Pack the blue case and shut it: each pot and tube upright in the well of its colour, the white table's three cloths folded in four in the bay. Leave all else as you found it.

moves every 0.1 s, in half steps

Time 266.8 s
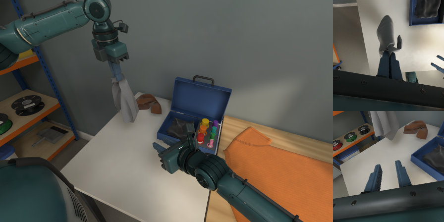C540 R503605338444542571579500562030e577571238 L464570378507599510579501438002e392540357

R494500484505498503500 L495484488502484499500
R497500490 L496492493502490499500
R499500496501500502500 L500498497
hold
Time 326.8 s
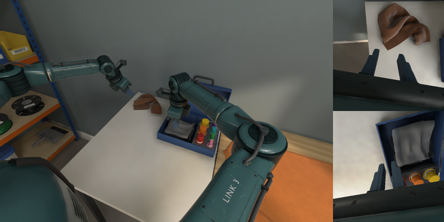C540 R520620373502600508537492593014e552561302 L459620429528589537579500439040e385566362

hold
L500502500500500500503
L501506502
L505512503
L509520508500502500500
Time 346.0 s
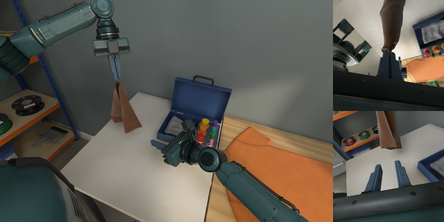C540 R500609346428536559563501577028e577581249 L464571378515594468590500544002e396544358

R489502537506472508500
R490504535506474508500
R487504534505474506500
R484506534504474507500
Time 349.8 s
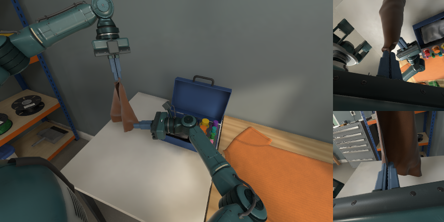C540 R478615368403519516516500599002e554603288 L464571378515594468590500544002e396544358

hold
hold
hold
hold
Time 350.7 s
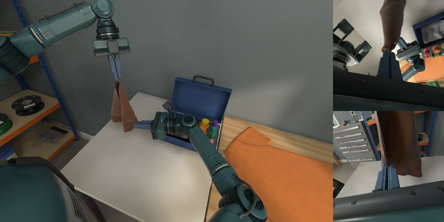C540 R478615368403519516516500599002e554603288 L464571378515594468590500544002e396544358

R506498495501500494500 L496502495502504499500
R512494493498500488500e519474497 L494504489500506497500
R517492489499498483500 L493506485499510496500
R521488485498498478500 L490506482501514494500
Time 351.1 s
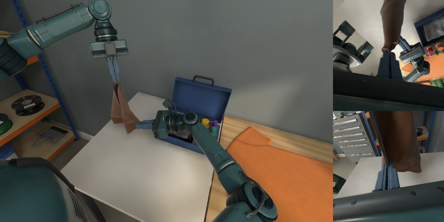C540 R480614366405529515516499599002e558598287 L463572375516593468592498538002e393545359

R524488482498498476500 L488508479499516493500
R523486481497496474500 L486508477499516493500
R523486481497496474500 L488508479499516493500
R522484482497496474500 L488508479501516492500
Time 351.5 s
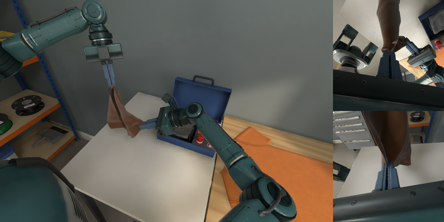C540 R486610362412546513514498599002e562589286 L460573371517592466596492527002e388548359

R520482483497498474500 L488508479501516492500
R518480485498498473500 L486506477499516493500
R518480485500498474500e510452499 L486506477501516494500
R517480483498496476500 L488508479501516494500
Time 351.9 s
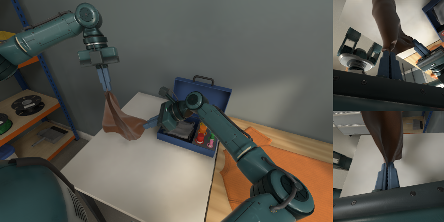C540 R489607359421561511512498599002e565580286 L458575366518592465598488517002e383550359

R516478484497496474500 L488508479499516493500
R514478486497498474500 L488508479499516493500
R511476485497498474500 L488508479499516493500
R510474484497496474500 L489508478499516493500e479504497
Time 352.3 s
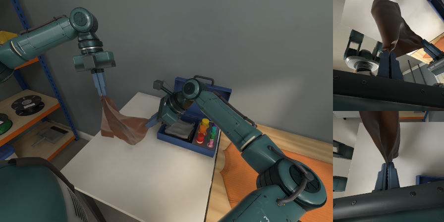C540 R492601355436576508510498600002e565571287 L455577361518591462598482504002e379553359

R510474484498496476500 L488508479499516493500e479504497
R508472485500496474500 L486508477501516494500
R506472485497498474500 L486508477501516494500
R504472486497498474500 L488506479501516492500
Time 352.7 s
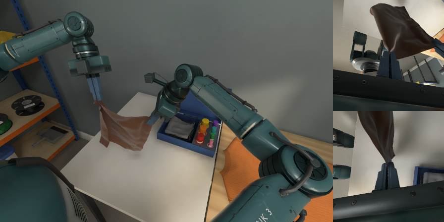C540 R494595351451587505507498600002e563563289 L452578356518590460597477492002e375554359

R504472486497496474500 L488508479501516492500
R501470486497496474500 L488508479499516493500
R500470487498498476500 L488508479499516493500
R498470486498498476500e477454514 L488508479499516493500
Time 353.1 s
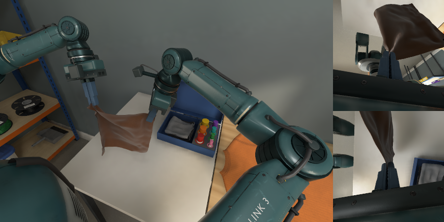C540 R494589349468595503505499600002e560554292 L449580352519589458594471480002e372557358

R497470487498498476500e476452512 L489508478501516494500
R497470487498498476500 L489506481501516494500
R497474490498498478500 L489506483501514494500
R498482494498498486500 L493504488499508496500
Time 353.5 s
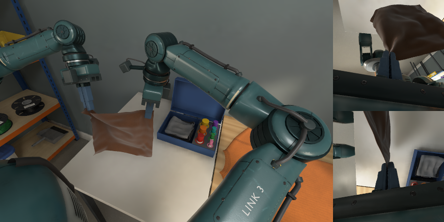C540 R493583346484599501503500600002e555545294 L447582348518588457590467471002e369559358

R499490496499498493500 L496502493499504498500
R500496497 L500502497500502500500
L500502500500502500500
L500500500
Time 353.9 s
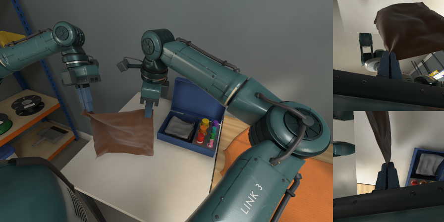C540 R493582346486599501503500600002e554544295 L447582347518588456589467469002e368560358

hold
hold
hold
hold
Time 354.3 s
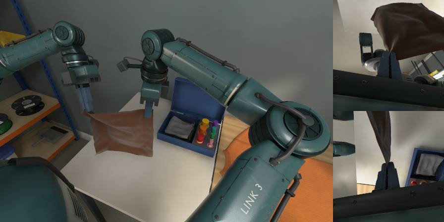C540 R493582346486599501503500600002e554544295 L447582347518588456589467469002e369560358

hold
hold
hold
hold
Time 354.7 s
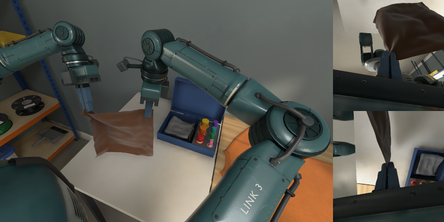C540 R493582346486599501503500600002e554544295 L447582347518588456589467469002e369560358

hold
R500504500 L500506500
R501510502 L500512500
R501518502 L498524501
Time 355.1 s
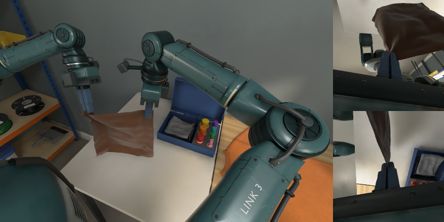C540 R493583346486599501503500600002e554544295 L447584347518588456589467469002e368560358

R501526502 L500534503
R500534503 L500542503
R501538504 L501546504
R502540509 L501548510
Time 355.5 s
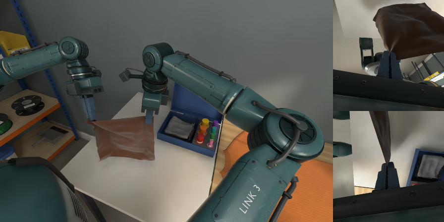C540 R494591347486599501503500600002e555548296 L447593348518588456589467469002e367565358

R502540514 L499548514
R501540523 L499544521
R500538528 L500540528
R500538531e487512516 L501538533
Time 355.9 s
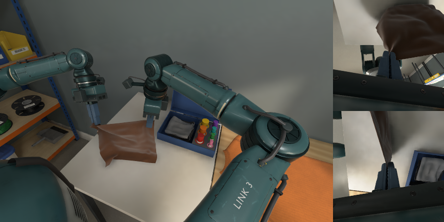C540 R494599352486599500503500600002e554552298 L447602353518588456589467469002e367569358

R501538533 L501538533e500508500
R503534534 L501536533
R501534536 L501532536
R501534538 L502532537
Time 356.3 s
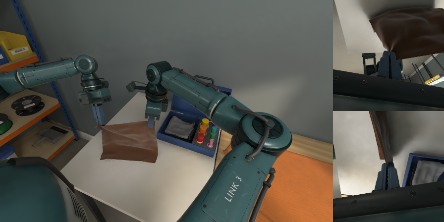C540 R494607359486599500503500600002e551555302 L447610360518588456589467469002e368571358

R501532538 L501532538
R501530538 L501532538
R501530538 L502530540
R502528540 L502528540
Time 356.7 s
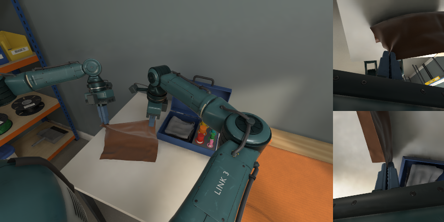C540 R494614368486599500503500600002e546560306 L447616369518588456589467469002e371574359

R502528540 L502526540
R501524538 L499524537
R500520531 L500522531
R501514523 L501514523
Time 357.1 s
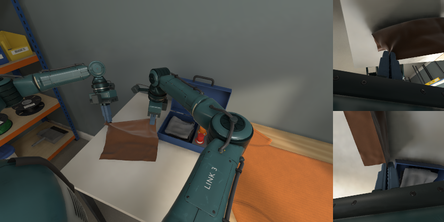C540 R495619375486599500503500600002e541563310 L447621376518588456589467469002e375576360

R500508513 L502508514
R499504506
hold
hold
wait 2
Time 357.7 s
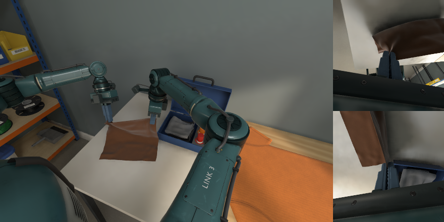C540 R495619376486599501503500600002e539564311 L448622377518588456589467469002e376576360

R500502500 L500504500502500499500
R503508500502500499500 L502508499504500499500
R504518499507500499500 L505516496507498499500
R507524496512500498500 L509520492510498499500
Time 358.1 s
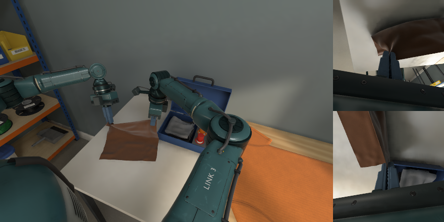C540 R495622376487599504503496600002e541565311 L448624377519590460589467468002e375577360

R508526491514500498500e529502481 L508522488516500500500
R506522485517498499500 L506520482518500500500
R502516480520498499500 L503516479521500501500e474492493
R501512479523500499500 L501510476526500500500
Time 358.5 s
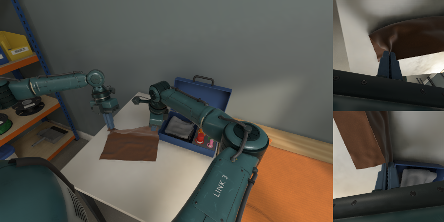C540 R496626373488598517502483599002e548565306 L449628373518595474589473464002e371577359

R501512476524500498500 L500508474526500500500
R501512473524500498500 L500510474526498500500
R500512474523500499500 L501512476526500500500
R499514477523500499500 L501514476524500501500
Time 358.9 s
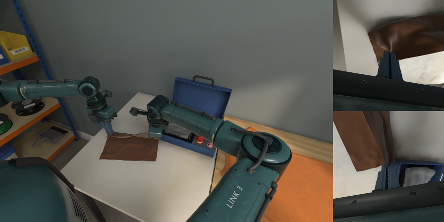C540 R496629367489593534502466594002e555566299 L449631367518598492589480459002e366576357

R501516479524500498500 L499516477524500501500
R501516479526500500500 L498516478526500500500
R499516477523500499500 L501516479526500500500
R501518479523500499500 L501518479524498501500
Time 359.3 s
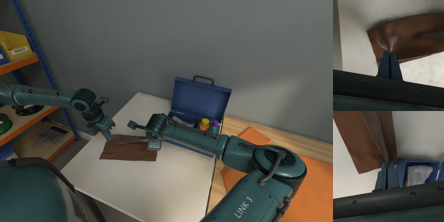C540 R496632362490586550502450586002e561569293 L449634362518598511589488457002e364577356

R499522480523498499500 L499522477523498499500
R501526479522500498500 L499524477523500499500
R500522482520500499500 L501522479521500501500
R501518486517500499500 L502520483518500500500
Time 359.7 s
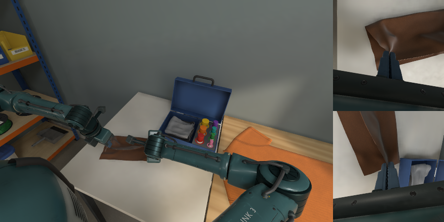C540 R496637358490577563501437578002e564576288 L449639358518595527590495456002e366579357

R499514490513500500500 L501514489513500500500
R499508496507500499500 L499510493
R500504497 L500504497503500500500
hold
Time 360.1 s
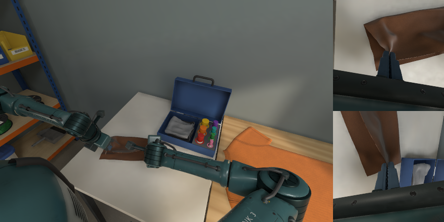C540 R496639357491574566501434575002e565579286 L449641356518593531590497456002e367581357

R500500500
hold
L500500500
R500500500503500500500 L500502497
R500502497 L499504496498502501500
R501506494503500500500e502504496 L498506491500504503500
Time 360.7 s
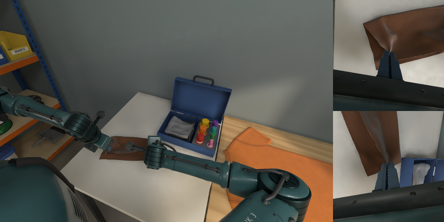C540 R496639357490574567501433574002e565579286 L449641356518593531589497455002e367582357

R501510492506500501500e503502495 L497510490500504503500
R501512492508500501500e505510491 L497512487500504503500
R502512490508500501500e504520486 L498514486501504504500
R501512492 L500516487
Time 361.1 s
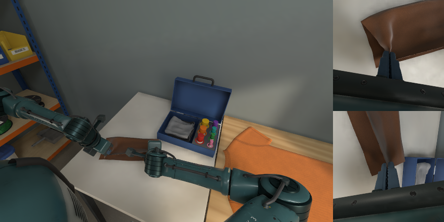C540 R496641355490570570501429571002e566582284 L449644353517594530588499452002e368583357

R501512494 L501514492
R502510496 L499510496498500501500
R502506499 L500506497
L499504498
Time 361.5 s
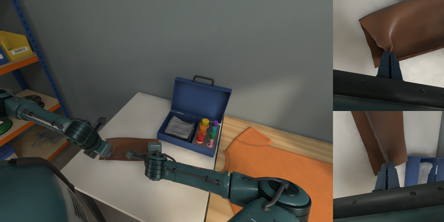C540 R497643354490570571501429570002e566583283 L449646352516594530588500452002e369584357

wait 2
L500500500
R502500499
hold
L500502500
R500500500
L500504500
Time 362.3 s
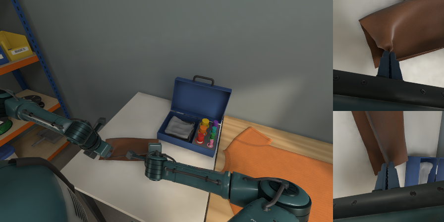C540 R497644354490570571501429570002e566583283 L449646352516594530588500452002e369584357

hold
L500502500
L500502500
hold
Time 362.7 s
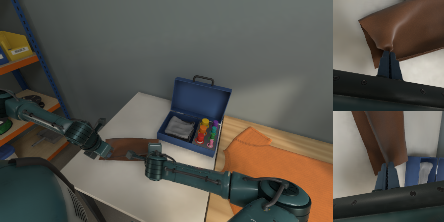C540 R497644354490570571501429571002e566583283 L449647352516594530588500452002e369585357

L500502500
L500502500
hold
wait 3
L500502500
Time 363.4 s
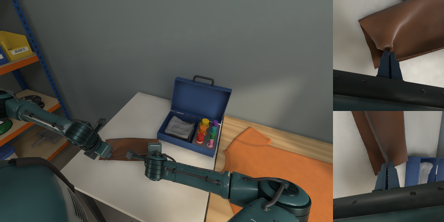C540 R497644354490570571501429570002e566583283 L449647352516594530588500452002e369585357

hold
L500504500
hold
hold
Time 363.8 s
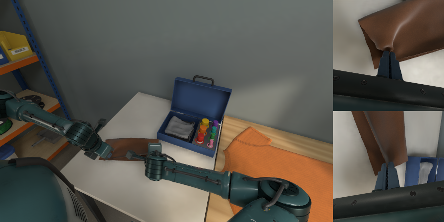C540 R497644354490570571501429570002e566583283 L449648352516594530588500452002e369585357

hold
L496502501500500500533
L491502502
L488502502
L487502503
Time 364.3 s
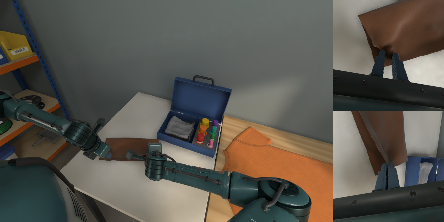C540 R497644354490570571501429570002e566583283 L447648352516594530588500452022e367585356

L488502505
L490502503
L491502502
hold
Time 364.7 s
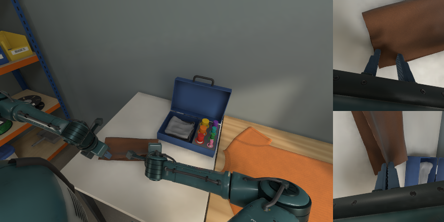C540 R497644354490570571501429570002e566583283 L445648353516594530588500452035e365585355

hold
hold
R500500500500500500514
R500500500500500500511
hold
